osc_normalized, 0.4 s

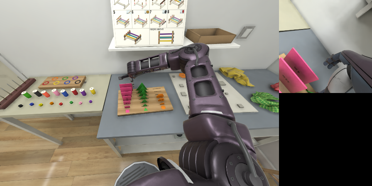R 603 -234 124, 3 -11 -99, 97 -22 6, 68, tips 13 -1 105, 20 80 106, 5 80 106, -8 34 55, -18 33 50. Base. Head -28 47. Camera 122 -39 556, 60 -32 -73, -47 -88 0

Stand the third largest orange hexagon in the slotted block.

[-0.276, -0.496, -0.024, 0.041, 0.000, -0.247, -0.71, 0.000, 0.000, 0.000, 0.000, 0.000, 0.000, 0.000, 0.000, 0.000, 0.000, 0.000, 0.000, 0.000, 0.000, 0.000, 0.000, 0.000, 0.000, 0.000, 0.000]
